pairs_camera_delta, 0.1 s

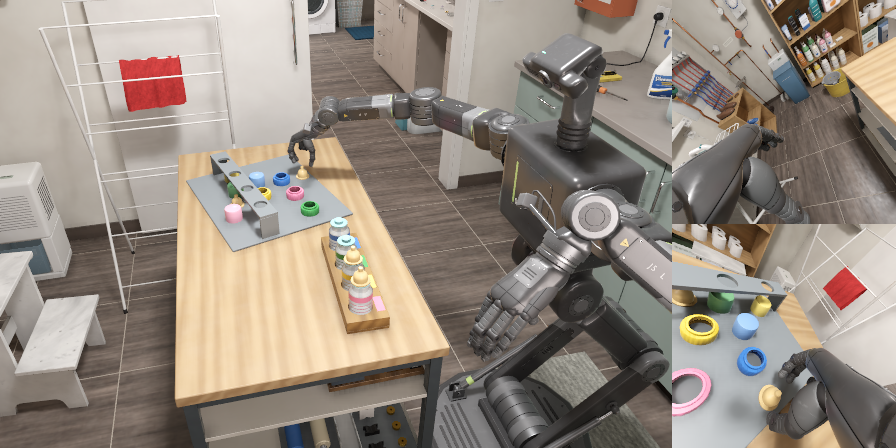R -113 -216 1901, 2 84 55, -85 -28 45, 49, tips 15 14 124, 24 79 125, 6 79 125, -10 40 66, -21 39 59. L 267 169 878, 2 83 55, 89 -26 37, 96, tips 15 12 123, 21 -106 124, 4 -106 125, -13 -107 122, -28 -104 102. Base. Camera 950, -2 -83 -55

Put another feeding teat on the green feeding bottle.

R: position x=-5 y=-6 z=+12 rotation rx=+0.5 ry=+1.0 rz=+0.7 grip=-1 thumb thumb_x=+0 thumb_y=+0 thumb_z=+0 index index_x=+0 index_y=+0 index_z=+0 middle middle_x=+0 middle_y=+0 middle_z=+0 little little_x=+0 little_y=+0 little_z=+0 | L: position x=+0 y=+0 z=+0 rotation rx=+0.1 ry=+0.0 rz=+0.0 | base forward=+0 left=+0 turn_left=+0.0
